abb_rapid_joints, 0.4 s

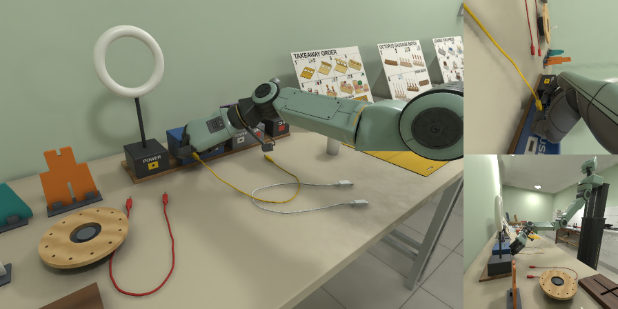R joints -6 37 52 50 -50 -118, 844 202 41, 72 6 -69, 0 100 8, 10, tips 24 36 128, 23 77 130, 8 53 79, -14 52 70. Torso joints 650. Camera 228 492 378, 74 -50 -45, -57 -82 -1
MoveAbsJ [-6.0,37.1,52.3,49.6,-49.9,-117.6], vmax, fine, tool0;
g_MoveTo 10.2;
Set_thumb [24.0,35.9,128.4];
Set_index [23.4,76.8,130.4];
Set_middle [8.2,53.5,79.1];
Set_ring [-14.2,51.9,70.0];
Set_torso [650.4];

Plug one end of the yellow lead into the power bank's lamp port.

MoveAbsJ [-6.4,32.4,64.9,43.2,-53.6,-107.7], vmax, fine, tool0;
g_MoveTo 16.2;
Set_thumb [21.9,31.3,128.5];
Set_index [22.8,80.2,130.2];
Set_middle [8.2,52.8,88.5];
Set_ring [-13.1,48.7,80.1];
